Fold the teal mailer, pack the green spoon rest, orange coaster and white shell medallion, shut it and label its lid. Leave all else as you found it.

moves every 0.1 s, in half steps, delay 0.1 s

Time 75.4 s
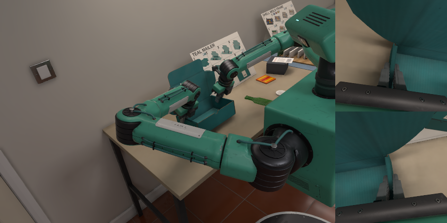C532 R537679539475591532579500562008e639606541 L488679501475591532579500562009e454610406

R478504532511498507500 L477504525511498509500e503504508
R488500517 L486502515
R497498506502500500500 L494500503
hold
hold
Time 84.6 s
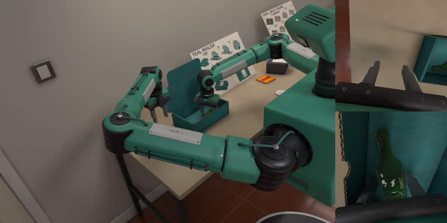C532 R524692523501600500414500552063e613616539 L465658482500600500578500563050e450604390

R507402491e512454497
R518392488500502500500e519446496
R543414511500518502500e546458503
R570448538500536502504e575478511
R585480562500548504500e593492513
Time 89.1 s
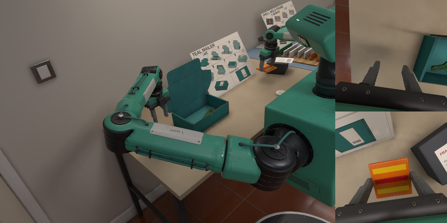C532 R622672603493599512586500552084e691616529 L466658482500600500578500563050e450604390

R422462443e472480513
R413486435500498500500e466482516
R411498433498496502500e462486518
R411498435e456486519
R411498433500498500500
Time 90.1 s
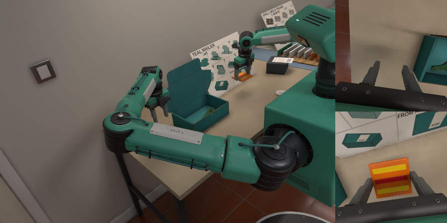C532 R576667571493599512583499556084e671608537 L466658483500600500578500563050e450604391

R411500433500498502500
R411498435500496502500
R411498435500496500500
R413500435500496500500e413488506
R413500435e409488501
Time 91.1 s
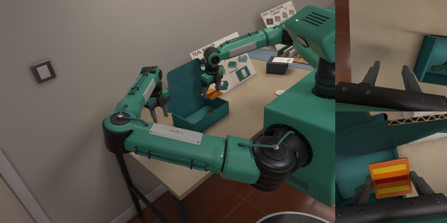C532 R528668536493599511580499560084e627601539 L465658482500600500578500563050e450604390

R413500435e404502475
R413500435e405502469
R413498435502498500500e405508465
R421500438502496500500e412506462
R452498462
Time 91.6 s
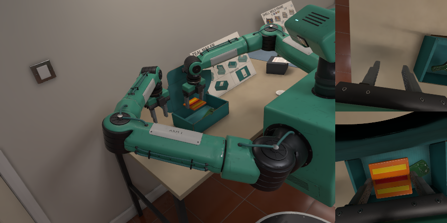C532 R504668519493599511578499562084e601601532 L465658482500600500578500563050e450604390

R485496486
hold
hold
R502498500
hold
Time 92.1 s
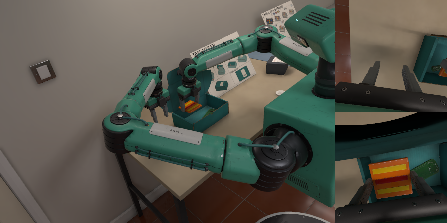C532 R500668516492599511578499563084e595601528 L465658482500600500578500563050e450604390

R500514502
R497544508
R497568510
R495572511500500502500
R497562508e488536501
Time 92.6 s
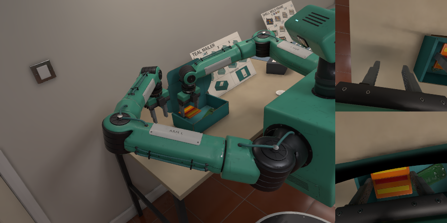C532 R498679517492599511578499563084e593607529 L465658482500600500578500563050e450604390

R500548504e490526499
R502536500e490522499
R502534500
R502524500
hold
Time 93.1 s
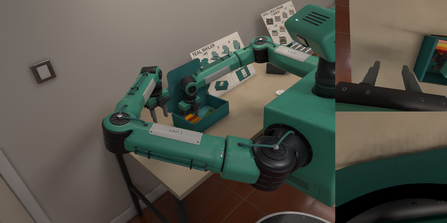C532 R498692519492599511578500563084e591614529 L465658482500600500578500563050e450603390

R504502498500500500510
R504500498500500498506
hold
hold
R502480500
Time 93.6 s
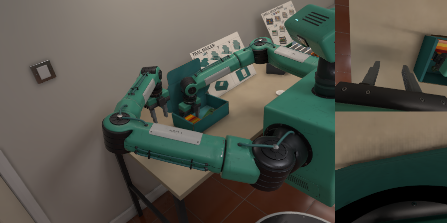C532 R498693518492599511578499563090e591615529 L465658482500600500578500563050e450604390

R502450498
R507418493
R512396487e514448498
R531398490e530444503
R560418501502502500500e556454517
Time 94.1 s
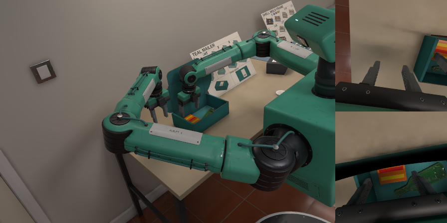C532 R499674517492599511578499563090e594607529 L465658482500600500578500563050e450604390

R589446516502502502500e581466528
R606472526502502502500e599482534
R613492531502504502500e607494533
R615500534e610498527
R617506534502504500500
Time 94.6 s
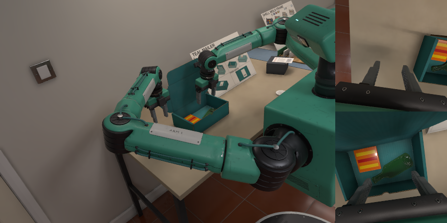C532 R524664522490599514580500561090e617598536 L465658482500600500578500563050e450604390

R619510532502504500500
R619512532502504500500
R615512532502502500500e613514501
R615514534502502500500
R615512532502504500500
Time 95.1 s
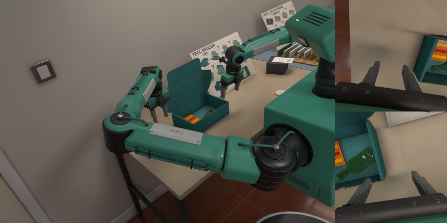C532 R555667532489598516581500559090e649600540 L466658482500600500578500563050e450604390

R613512531502504500497
R613512531502504500500e616530471
R613512531502504500500e613532463
R611510529504502500500e612538455
R613510529504502500500e607542446
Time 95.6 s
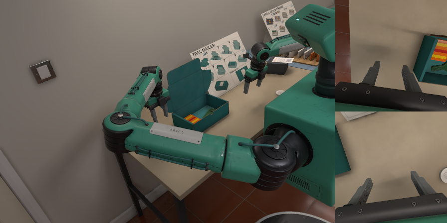C532 R586671541488598518583500556087e682609533 L466658482500600500578500563050e450604391

R613510531502504502500
R613510531502504502500
R613512531502504500500
R611510529504504500500
R613510531
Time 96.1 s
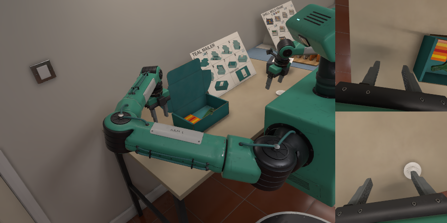C532 R616674550487597521584500553087e711622515 L466658482500600500578500563050e450604391

R588508522502502500500
R541502509
hold
hold
hold
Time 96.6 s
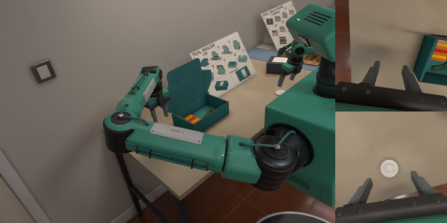C532 R631676554486597522585500553087e723629501 L466658482500600500578500563050e450604391

hold
hold
R498496496
R496496496
hold
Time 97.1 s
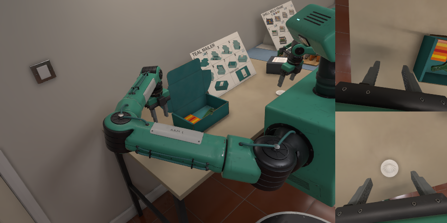C532 R631676553487597522585500552087e722629502 L466658483500600500578500563050e450604391

hold
hold
R495542505
R488582515
R488582515
R491556511
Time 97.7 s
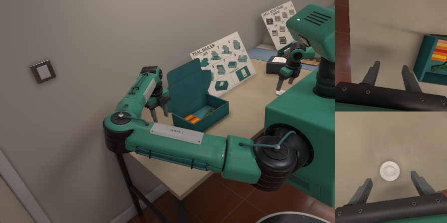C532 R630685555487597522585500552087e721628503 L466658482500600500578500563050e450604391

R496526504
R498506500
hold
hold
R500498498500500500460
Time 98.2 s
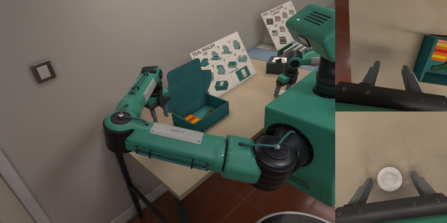C532 R628692557487597522585500552087e720627505 L466658482500600500578500563050e450604391

R500498496500500500460
R500496496502500500460
R500496498502500500477
hold
hold
R498492498
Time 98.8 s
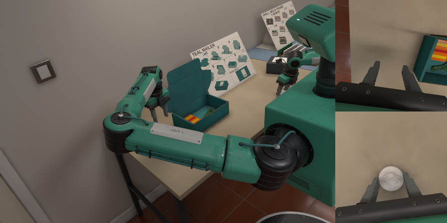C532 R629692557486596523585500552052e720627505 L466658482500600500578500563050e450604391

R498464498
R498430498
R498404496
R493394495
R463410490
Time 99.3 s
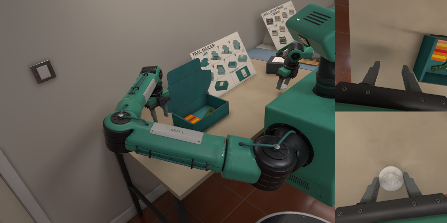C532 R628680557486596523585500553052e720627505 L466658482500600500578500563050e450604391

R430434482498498498500
R406464477e432456569
R396488476500496500500e426450568
R394498476e418448565
R394500474502496502500
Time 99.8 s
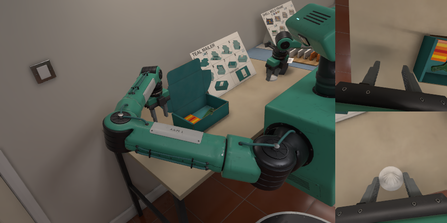C532 R609665553487597522584499554052e707618518 L466658483500600500578500563050e450604391

R392500473500496502500
R392500473500496500500
R394502474500496500500
R394500474e393466540
R394500474500496502500e389472533
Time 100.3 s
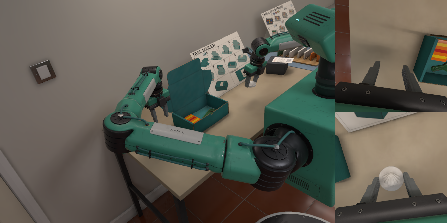C532 R580666546487597522582499557052e681608533 L466658483500600500578500563050e450604391

R392498473e388476527
R394500476502496502500e389484521
R394502476502496502500e387488515
R396502476500496500500e388492509
R396500476500496500500e387492501
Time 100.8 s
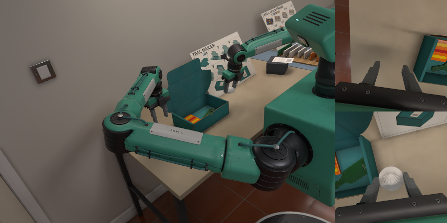C532 R551667540485597521581499559052e651601540 L465658482500600500578500563050e450604391

R394500474500496502500e390496495
R394500474e394502492
R394500476502496502500e391504485
R402500478e400506480
R441498485
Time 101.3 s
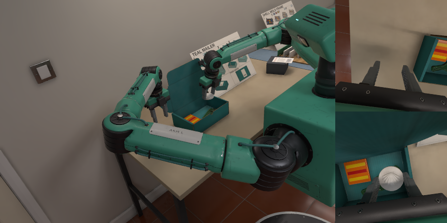C532 R522668533485597520579499562052e622600538 L465658482500600500578500563050e450603390

R483498494500498500500
hold
hold
R502498500
hold
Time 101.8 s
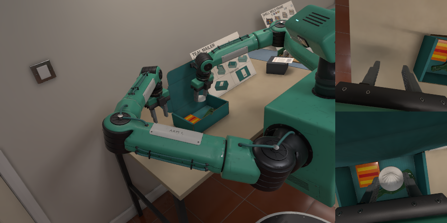C532 R515668531484597520578499563052e614600536 L466658482500600500578500563050e450604390

R502498500
R504498502
hold
hold
hold
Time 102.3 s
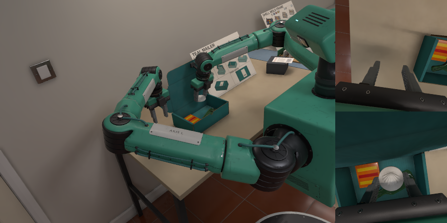C532 R515668532485597520578499563052e614601536 L465658482500600500578500563050e450604390

R498530504
R493562507
R493576509
R495570509e486534502
R499556506
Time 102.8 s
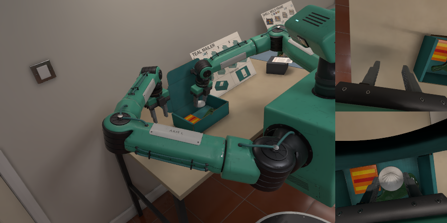C532 R513679533485597520578499563052e612607537 L465658482500600500578500563050e450604390

R500540502
R500536498
R502530498
R502518498
R502504500500500502510
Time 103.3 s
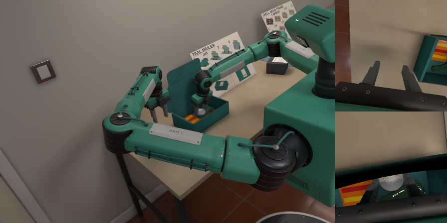C532 R513691534485597520578499563052e610613537 L465658482500600500578500563050e450604390

R502498500500500500507
R502498500500500500500
R500498498
R500494498
R502472498
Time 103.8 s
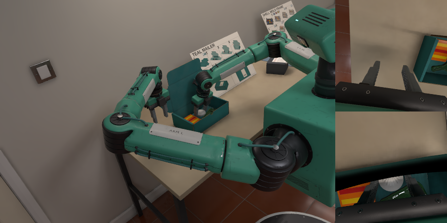C532 R513692534484597520578500563059e610613538 L465658482500600500578500563050e450604390

R502448498
R507426493e508464497
R512416487e511454495
R512406485e513452493
R512412485e511460493
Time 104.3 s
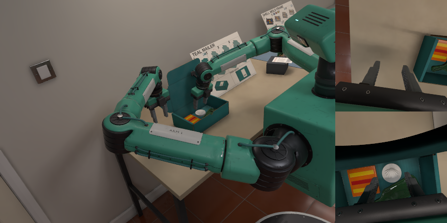C532 R514678533484597520578500563059e613605537 L465658482500600500578500563050e450604390

R509444491
hold
hold
hold
R539484515501474510500 L497488510512522499500
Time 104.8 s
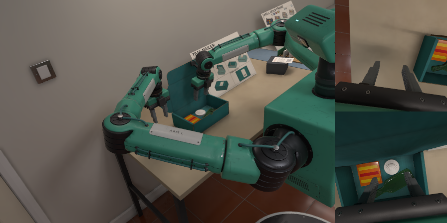C532 R515666531484597520578500563059e615600536 L465658482500600500578500563050e450604390

R575468531502446518497 L494478519525544497500
R596462541501436522500e656524524 L497474524531554496500
R594464539501436522500e652532512 L495474526531554496500
R590464539501436522500e643540501 L491476525531554496500
R584466538501436522500e624544492 L491476525531554496500
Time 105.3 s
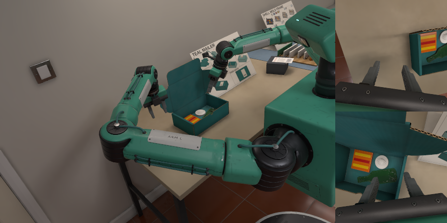C532 R533659539463592510544508590056e646604541 L464653487507598519595488529050e448607385

R572464543501434522500e596542489 L491478525531554496500
R554462551501434522497 L491476525531554496500
R525460559501436522500 L491476525531552496500
R498460568501436522497 L491476525531552496500
R475458574504434521500 L491476523531554496500e500528514
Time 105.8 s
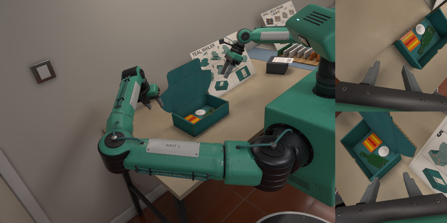C532 R549649552446582482484510598053e668615539 L461647495525589538596483476050e446615382

R461464572504438521500 L493476523531556496500e503524523
R449496540502452516500 L495478526531554496500e508524535
R445530506503470512500e420524509 L499486528530550498500
R463528492501486506500 L516508534524540499500
R489504495502496502497 L534530534514524498500
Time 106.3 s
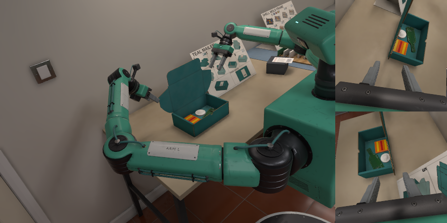C532 R538647566448573457439503579052e647620543 L459642502549576542571494430050e447621389

R502500496502500500497 L530530522506512499500
hold
L500498498
hold
hold
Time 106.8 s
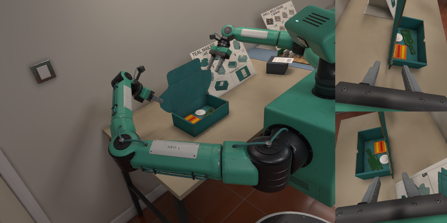C532 R536647565448573457437501578049e646620543 L464647507555573541562498421050e448625394

hold
R487518488498500498500 L515518508498498500500
R472536481 L526536517498498498500
R472538481498498498500 L526536517
R482522484 L519524510
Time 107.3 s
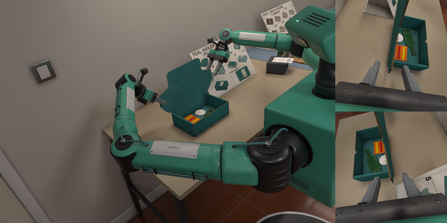C532 R533653563449573456437503578049e643621543 L467652510555573541563497422050e449627396

R493508489 L512508503
R501500494500500500460 L504500498500500500460
R502498498500500500460 L500498498500500500460
R500498498500500500460 L500500498500500500460
L500498498500500500473
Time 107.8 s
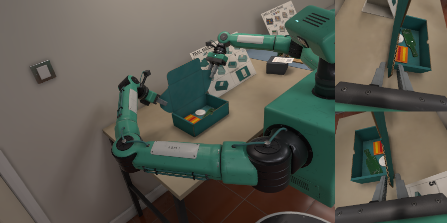C532 R531655562449573455437504577008e642623543 L469654511555573541563497422016e449629397

hold
hold
R502498496500506500500 L502498496500496500500
R507498489502530500500 L509498491498470502500
R510498481502556500500e577486495 L518498484498444502500
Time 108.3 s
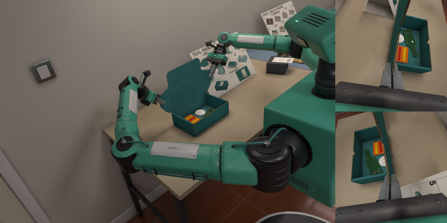C532 R531655561448574457440504580002e642623543 L469654511553573543565497425002e449629396

R513498473504570498500e586474490 L524498481498432504500
R509500473504570498500e568466488 L526498483498430504500
R505500472504568500500 L526500487498432504500
R503502472504566500500 L527500491500434504500
R501504472506566501500 L527502493500436504500
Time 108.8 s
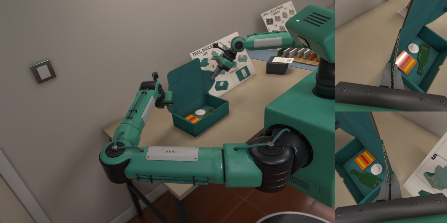C532 R534654554433574498499501600002e662616541 L475654507516573566597499478002e445622380

R499504472506564503500e490486501 L529502495502438502500
R497506471505564505500e467508508 L529504497504436502500
R495508473507566507500e446508512 L530506500505434505500
R493510473509568511500e426502512 L530508501510432503500
R491512475510566515500 L530510503516434504500
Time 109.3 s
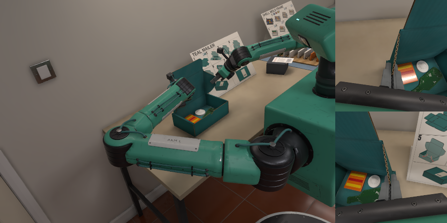C532 R533655546441568543557498582002e658612541 L483655506470567568592502539002e448615389

R499520476519550524500 L527518495527452513500
R511530475534528534500 L524528483539474525500e513540542
R519540476546510538500 L521538474546492536500e506554521
R523544478552500536500 L517544474548500540500
R518534486541498527500e500556502 L512534479537504530500e505552509
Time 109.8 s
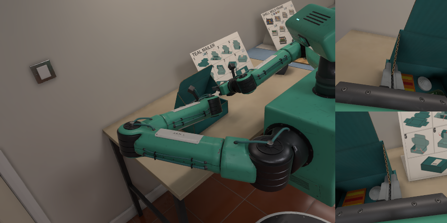C532 R534662539441533574578502562002e646622543 L490661503440532573577500564002e453623405

R509516495519500510520e498528500 L505516489517502512500
R502502500e496510500 L501504494
hold
hold
hold
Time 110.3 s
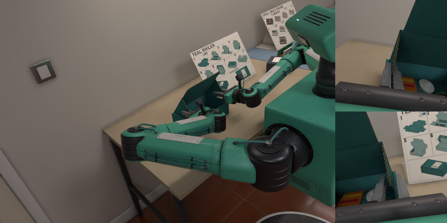C532 R536665538438517576577500563022e646630543 L491664501438517577578500562002e453629406

R521490478498500498500
R552480448497500494500e522490499
R568466466491496477500e559464495
R566454518483492456500e600444486 Le498504498
R554446551477486441500e603428476
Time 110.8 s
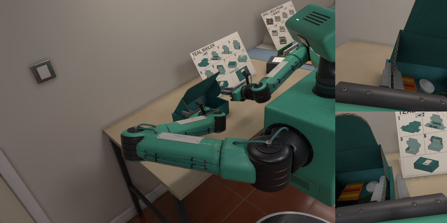C532 R546661532439529573575493566024e653627543 L492664501440517578579500561002e453629407

R539438563477482437500e579414475
R528428572481480437503
R515416574483474436500
R504406573484466432504
R500500496502502502500 L500498498500500500500
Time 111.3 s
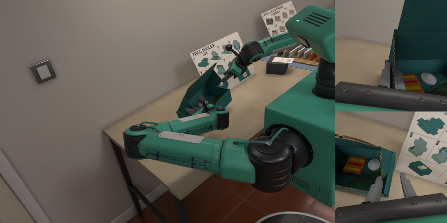C532 R547646544451575545541474588044e666607538 L495663503440518578579496561005e455629409

hold
hold
R496500496
L502496500
R502496500498498498500
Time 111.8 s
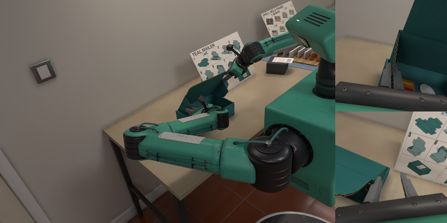C532 R548648541447570548546476586042e667607538 L496663504441519579579495561002e455630409

R529474524495494489500
R551450546493486475503 L504494498502504504500
R531426542484474448500 L501500492499508508500
R492412519476460429509 L497506488499512512500e490490481
R445418486474446429500 L493506489499510508500e494492485
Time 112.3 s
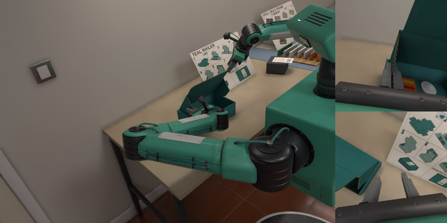C532 R555637549463587534525474593054e669602536 L497663503445517582583499556002e454630407

R420438460477438439511 Le497496494
R406466443479438457500 L500498498
R399486434479442471508
R397496432482446480500e355496479
R401498432484452484508e365498470
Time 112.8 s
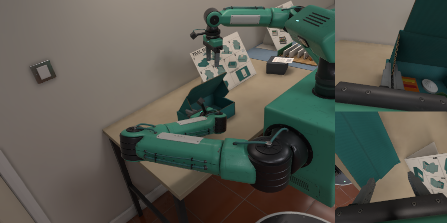C532 R532626537495600503464496593074e630588535 L496664502447517583584501554002e453628406

R413506431489468489500e385504468
R431512440496484496500e415506472
R462508465
R491500489500500500500
hold
